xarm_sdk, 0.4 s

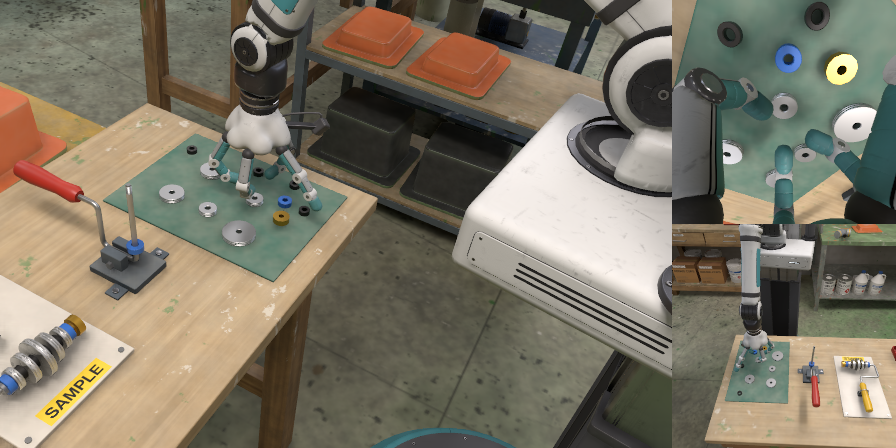R 570 33 39, 0 0 -100, 23 97 0, 40, tips 0 -28 132, 113 -36 129, 16 23 132, -17 23 132, -113 -37 129. Base. Camera 27 708 709, 37 -66 -65, -81 -57 12
arm.set_servo_cartesian([569.8, 32.9, 39.5, 179.9, -0.1, 166.6])
arm.set_gripper_position(217)
arm.move_thumb(0.0, -28.3, 132.1)
arm.move_index(112.6, -36.5, 129.0)
arm.move_middle(16.4, 22.9, 132.2)
arm.move_ring(-16.7, 22.7, 132.2)
arm.move_little(-112.6, -36.6, 128.8)
base.move(0.0, 0.0, 0.0)

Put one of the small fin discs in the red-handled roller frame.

arm.set_servo_cartesian([569.6, 33.1, 34.4, 179.9, -0.1, 169.1])
arm.move_thumb(0.0, -28.2, 132.1)
arm.move_index(112.7, -36.4, 128.9)
arm.move_middle(16.4, 23.2, 132.0)
arm.move_ring(-16.7, 22.8, 132.1)
arm.move_little(-112.7, -36.7, 128.7)
base.move(-0.2, 0.0, 0.0)
